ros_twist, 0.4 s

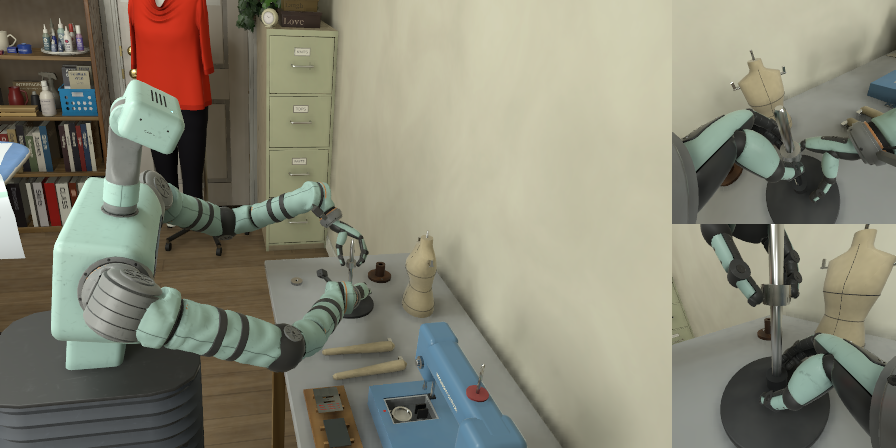R 585 186 28, -11 71 -70, 96 26 11, 46, tips 13 10 105, 18 69 105, 4 69 105. L 585 193 131, -8 -53 -84, -99 14 1, 28, tips 13 -19 105, 18 -59 105, 3 -60 106. Base. Camera 231 -1056 860, 21 88 -43, 98 -21 6

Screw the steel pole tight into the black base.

right_twist: {linear: {x: 0.000, y: 0.000, z: 0.000}, angular: {x: 0.00, y: 0.00, z: 0.00}}
right_gripper: {position: 0.043}
right_thumb: {thumb_x: 0.000, thumb_y: 0.000, thumb_z: 0.000}
right_index: {index_x: 0.000, index_y: 0.000, index_z: 0.000}
right_middle: {middle_x: 0.000, middle_y: 0.000, middle_z: 0.000}
left_twist: {linear: {x: -0.003, y: -0.003, z: -0.001}, angular: {x: 0.01, y: 0.02, z: 1.94}}
left_gripper: {position: 0.028}
left_thumb: {thumb_x: 0.000, thumb_y: 0.000, thumb_z: 0.000}
left_index: {index_x: 0.000, index_y: 0.000, index_z: 0.000}
left_middle: {middle_x: 0.000, middle_y: 0.000, middle_z: 0.000}
cmd_vel: {linear: {x: 0.000, y: 0.000}, angular: {z: 0.000}}
